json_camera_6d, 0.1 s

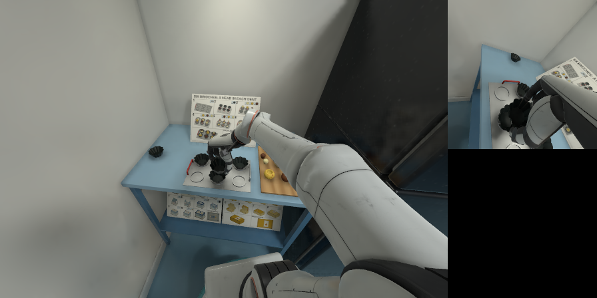R -19 74 669, -3 77 63, -68 -48 55, 42, tips 21 23 177, 22 110 178, 9 62 98, -14 58 87, -30 57 78. Base. Head -10 39. Camera 1441, 0 -78 -63
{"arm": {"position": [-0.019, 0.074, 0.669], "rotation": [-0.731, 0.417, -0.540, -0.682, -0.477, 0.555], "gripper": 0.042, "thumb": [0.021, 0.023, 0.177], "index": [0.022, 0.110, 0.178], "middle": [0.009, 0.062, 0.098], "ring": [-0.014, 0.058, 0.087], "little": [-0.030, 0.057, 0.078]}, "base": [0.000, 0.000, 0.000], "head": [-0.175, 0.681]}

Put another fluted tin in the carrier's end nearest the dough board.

{"arm": {"position": [0.031, 0.077, 0.669], "rotation": [-0.713, 0.434, -0.550, -0.701, -0.451, 0.553], "gripper": 0.027, "thumb": [0.022, 0.026, 0.176], "index": [0.021, 0.107, 0.178], "middle": [0.009, 0.062, 0.098], "ring": [-0.014, 0.058, 0.086], "little": [-0.029, 0.057, 0.078]}, "base": [0.000, 0.000, 0.000], "head": [-0.175, 0.681]}
